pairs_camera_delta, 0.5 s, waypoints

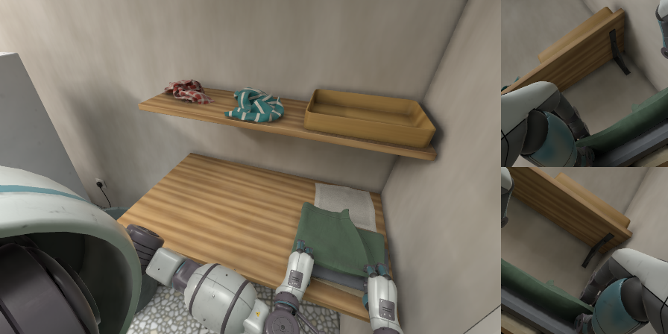R 356 330 709, 25 2 97, 21 -98 -3, 2, tips 23 50 151, 30 73 154, 6 72 155. L 171 288 762, 26 1 97, -19 98 4, 1, tips 22 -50 152, 29 -72 155, 6 -71 154. Base. Camera 1504, 2 -82 -57

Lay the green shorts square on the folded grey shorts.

R: position x=-2 y=+4 z=-6 grip=-2 thumb thumb_x=+1 thumb_y=+18 thumb_z=-7 index index_x=+0 index_y=-14 index_z=-5 middle middle_x=+1 middle_y=-8 middle_z=-4 | L: position x=-3 y=+5 z=-5 grip=-1 thumb thumb_x=+2 thumb_y=-20 thumb_z=-8 index index_x=+0 index_y=+16 index_z=-6 middle middle_x=+0 middle_y=+6 middle_z=-3
